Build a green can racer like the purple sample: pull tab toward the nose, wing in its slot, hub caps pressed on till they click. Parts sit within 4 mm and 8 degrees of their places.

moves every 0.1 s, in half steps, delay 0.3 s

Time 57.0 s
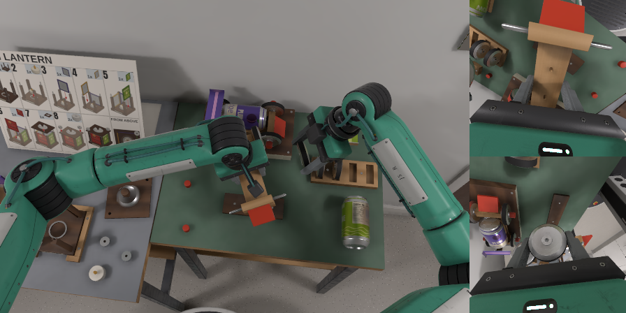C565 R521711348451587490523502403064e594688275 L495724343517598505405518474052e395677319

hold
hold
hold
R501504478
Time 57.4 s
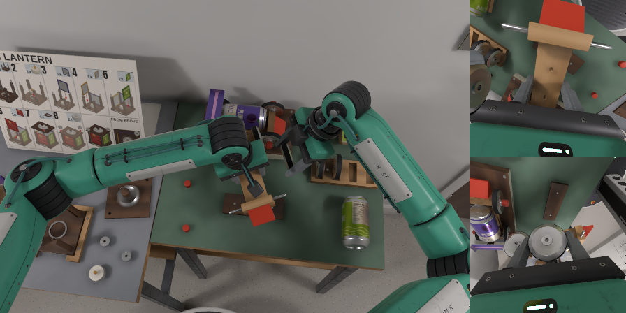C565 R514710346452587488525501403064e591690279 L495724343517598505405518474052e395677319

R504510458
R509514442
R512518433e533490442
R510518434e529488444
R503514444500500500500
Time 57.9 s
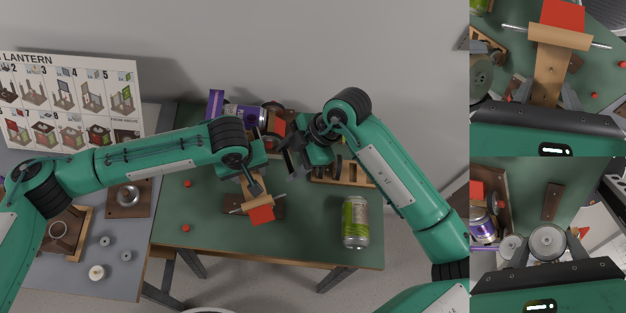C565 R514711342452587488525501403064e593690276 L495724343517598505405518474052e395677319

R494508466
R485506485
R482502495
R482502495
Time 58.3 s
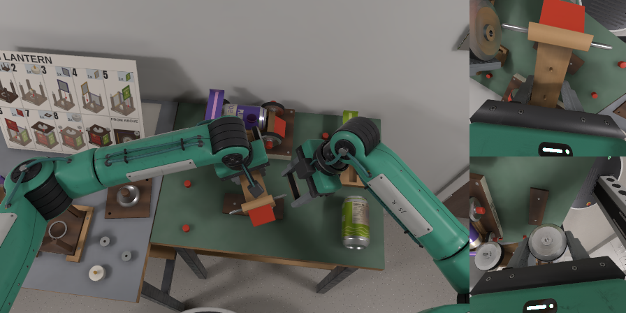C565 R517715329452587489525501403064e600686264 L495724343517598505405518474052e395676319

R486500493
R492498494
R496498496
hold
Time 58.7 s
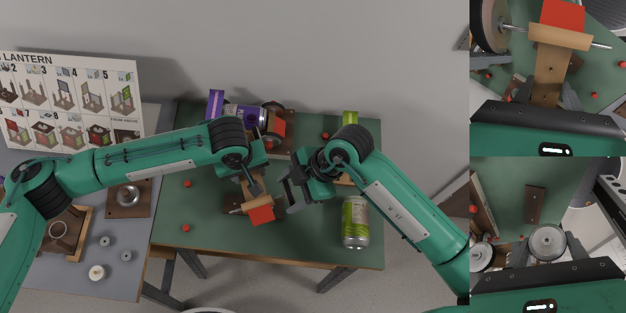C565 R514717327452587489525501403064e599687264 L495724343517598505405518474052e395677319

hold
R490500495
R482502493
R476502493
